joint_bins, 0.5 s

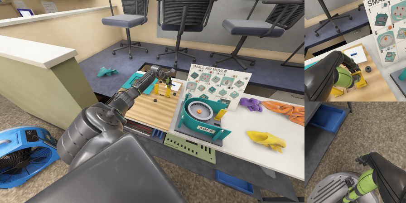R joints -31 14 1 63 85 -17 0, 141 -259 501, 16 70 -69, 54 -65 -53, 96, tips 15 -12 123, 21 106 124, 4 106 125, -13 107 122, -28 104 102. L joints 35 44 -9 65 46 -59 25, 606 488 899, 18 -30 -94, -87 -50 -1, 2, tips 15 -38 124, 23 -54 125, 6 -55 125, -10 -40 60, -21 -40 54. Torso joints 456. Base. Head 50 47. Camera 72 63 1425, 44 53 -73, 77 -64 0

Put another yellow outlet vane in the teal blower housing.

128 128 128 129 127 128 130 255 128 128 128 128 128 128 128 128 128 128 128 128 128 128 128 160 139 125 154 127 79 146 0 128 128 128 128 128 128 128 128 128 128 128 126 128 127 126 128 128 128 128 128 128
